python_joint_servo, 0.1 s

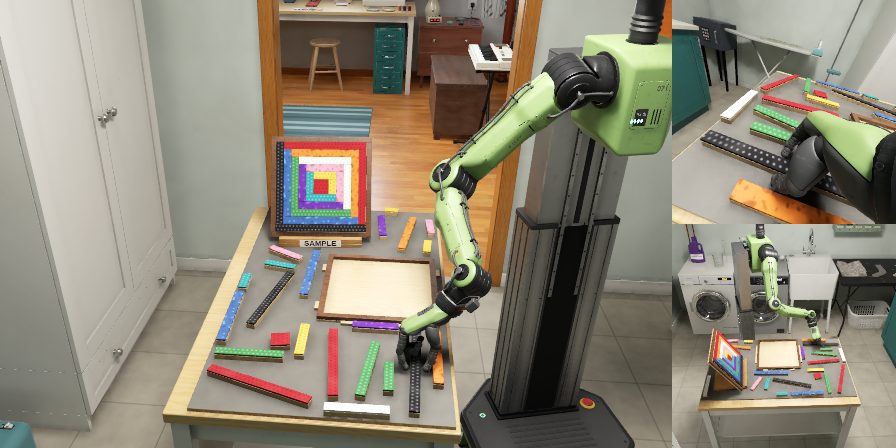R joints -15 44 86 -69 126, 346 -562 29, 34 -10 -94, -28 -96 1, 17, tips 15 24 124, 15 69 125, 6 44 75, -10 40 66. Torso joints 855. Base. Camera 1375 -896 946, -87 14 -47, 15 99 0
arm.servo_j([-0.264, 0.761, 1.504, -1.208, 2.193])
arm.gripper.move(0.017)
arm.move_thumb(0.015, 0.024, 0.124)
arm.move_index(0.015, 0.069, 0.125)
arm.move_middle(0.006, 0.044, 0.075)
arm.move_ring(-0.010, 0.040, 0.066)
torso.move(0.855)
base.move(0.000, 0.000, 0.000)

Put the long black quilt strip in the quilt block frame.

arm.servo_j([-0.263, 0.761, 1.503, -1.208, 2.193])
arm.gripper.move(0.014)
arm.move_thumb(0.015, 0.028, 0.124)
arm.move_index(0.015, 0.066, 0.125)
arm.move_ring(-0.010, 0.040, 0.065)
